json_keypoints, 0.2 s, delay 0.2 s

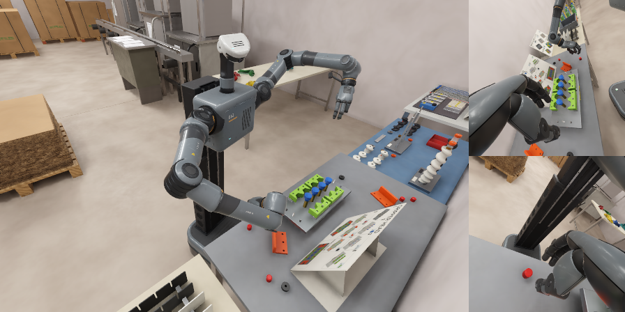R 368 -196 98, 1 -2 -100, -88 47 -1, 35, tips 17 21 123, 26 73 124, 6 72 124, -13 40 66. L 450 378 410, 0 0 -100, -34 94 0, 47, tips 17 -15 124, 26 -78 124, 6 -78 125, -13 -40 66. Base. Camera 661 -733 898, -48 63 -61, 78 62 2
{"right": {"points": [367.5, -193.7, 217.9, 392.5, -209.4, 98.4, 343.8, -183.1, 97.6], "thumb": [16.5, 20.7, 123.0], "index": [25.9, 72.8, 124.1], "middle": [5.6, 72.3, 124.2], "ring": [-13.1, 40.2, 66.4]}, "left": {"points": [449.7, 378.2, 530.2, 438.8, 409.1, 410.0, 461.3, 346.2, 410.3], "thumb": [16.9, -15.0, 123.5], "index": [26.4, -78.2, 124.4], "middle": [5.6, -78.3, 124.5], "ring": [-13.1, -39.8, 66.4]}, "base": [0.0, 0.0, 0.000]}

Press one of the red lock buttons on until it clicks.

{"right": {"points": [358.5, -201.7, 176.3, 383.6, -215.1, 56.5, 334.3, -190.0, 56.1], "thumb": [16.6, 20.5, 123.0], "index": [25.7, 72.8, 124.1], "ring": [-13.1, 40.2, 66.6]}, "left": {"points": [450.1, 378.7, 529.8, 439.2, 409.7, 409.7, 461.7, 346.9, 410.0], "thumb": [17.0, -15.2, 123.5], "index": [26.1, -78.1, 124.4], "middle": [5.6, -78.1, 124.5], "ring": [-13.3, -39.7, 66.5]}}
